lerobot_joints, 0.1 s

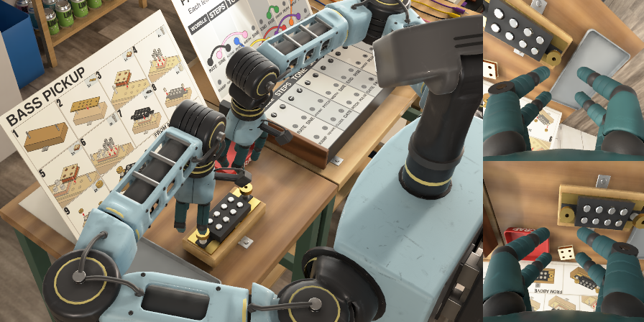R joints 95 36 -89 116 -91 90 164, 413 -80 137, 10 0 -100, -10 99 -1, 32, tips 19 -24 132, 19 24 131, -19 24 131, -19 -24 131. L joints 91 34 -85 117 -91 96 -155, 395 80 136, 6 4 -100, -55 84 0, 31, tips 19 24 131, 19 -24 131, -19 -24 131, -19 24 131. Torso joints 639. Base. Camera -73 584 1016, 40 -55 -73, -80 -60 1
{"right_j1.pos": 94.9, "right_j2.pos": 36.3, "right_j3.pos": -89.3, "right_j4.pos": 116.1, "right_j5.pos": -90.5, "right_j6.pos": 90.3, "right_j7.pos": 163.9, "right_grip.pos": 29, "right_thumb_x.pos": 18.6, "right_thumb_y.pos": -24.1, "right_thumb_z.pos": 131.6, "right_index_x.pos": 18.6, "right_index_y.pos": 23.9, "right_index_z.pos": 131.2, "right_middle_x.pos": -18.6, "right_middle_y.pos": 24.1, "right_middle_z.pos": 131.2, "right_ring_x.pos": -18.6, "right_ring_y.pos": -24.1, "right_ring_z.pos": 131.2, "left_j1.pos": 90.7, "left_j2.pos": 34.5, "left_j3.pos": -85.3, "left_j4.pos": 117.0, "left_j5.pos": -90.8, "left_j6.pos": 96.1, "left_j7.pos": -154.6, "left_grip.pos": 28, "left_thumb_x.pos": 18.6, "left_thumb_y.pos": 23.7, "left_thumb_z.pos": 130.7, "left_index_x.pos": 18.6, "left_index_y.pos": -24.0, "left_index_z.pos": 131.0, "left_middle_x.pos": -18.6, "left_middle_y.pos": -24.0, "left_middle_z.pos": 131.0, "left_ring_x.pos": -18.6, "left_ring_y.pos": 23.5, "left_ring_z.pos": 131.0, "t1.pos": 638.5, "forward.pos": 0.0, "left.pos": 0.0, "turn_left.pos": 0.0}

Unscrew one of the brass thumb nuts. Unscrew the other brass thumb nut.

{"right_j1.pos": 93.1, "right_j2.pos": 36.2, "right_j3.pos": -90.7, "right_j4.pos": 116.4, "right_j5.pos": -93.2, "right_j6.pos": 88.3, "right_j7.pos": 164.0, "right_grip.pos": 28, "right_thumb_x.pos": 18.6, "right_thumb_y.pos": -24.0, "right_thumb_z.pos": 131.7, "right_index_x.pos": 18.6, "right_index_y.pos": 23.8, "right_index_z.pos": 131.3, "right_middle_x.pos": -18.6, "right_middle_y.pos": 24.0, "right_middle_z.pos": 131.3, "right_ring_x.pos": -18.6, "right_ring_y.pos": -24.0, "right_ring_z.pos": 131.3, "left_j1.pos": 89.1, "left_j2.pos": 34.6, "left_j3.pos": -86.7, "left_j4.pos": 117.6, "left_j5.pos": -93.5, "left_j6.pos": 94.3, "left_j7.pos": -160.1, "left_grip.pos": 28, "left_thumb_x.pos": 18.6, "left_thumb_y.pos": 23.4, "left_thumb_z.pos": 131.3, "left_index_x.pos": 18.6, "left_index_y.pos": -23.7, "left_index_z.pos": 131.1, "left_middle_x.pos": -18.6, "left_middle_y.pos": -23.8, "left_middle_z.pos": 131.1, "left_ring_x.pos": -18.6, "left_ring_y.pos": 23.8, "left_ring_z.pos": 131.1, "t1.pos": 638.5, "forward.pos": 0.0, "left.pos": 0.1, "turn_left.pos": 0.0}
